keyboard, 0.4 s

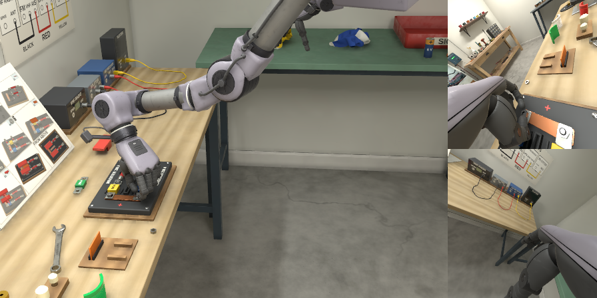R 223 521 1795, 0 100 0, -86 0 50, 96, tips 15 -12 123, 26 105 124, 5 106 125, -16 106 122, -40 102 103. L -223 669 1068, 0 100 0, -67 0 74, 5, tips 15 -32 108, 22 -60 110, 5 -44 74, -11 -40 66, -27 -38 59. Base. Camera 704, -1 46 89, 100 3 0

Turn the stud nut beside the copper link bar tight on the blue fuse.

L> f1 e7 x5 index -2 7 0
